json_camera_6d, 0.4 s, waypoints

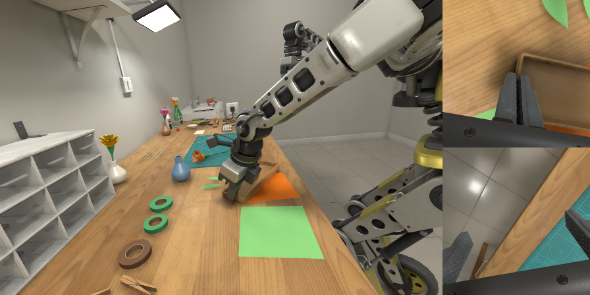R 297 -246 817, 11 94 32, -74 29 -60, 110. L 30 123 525, -18 81 56, 61 -36 70, 3. Camera 313, -11 -94 -32
{"right": {"position": [0.297, -0.246, 0.817], "rotation": [0.661, 0.177, -0.729, -0.743, 0.291, -0.603], "gripper": 0.110}, "left": {"position": [0.030, 0.123, 0.525], "rotation": [-0.770, -0.469, 0.433, 0.614, -0.356, 0.704], "gripper": 0.003}}

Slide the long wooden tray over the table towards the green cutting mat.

{"right": {"position": [0.297, -0.245, 0.817], "rotation": [0.661, 0.177, -0.730, -0.743, 0.291, -0.602], "gripper": 0.110}, "left": {"position": [0.040, 0.119, 0.539], "rotation": [-0.725, -0.517, 0.455, 0.656, -0.318, 0.684], "gripper": 0.000}}
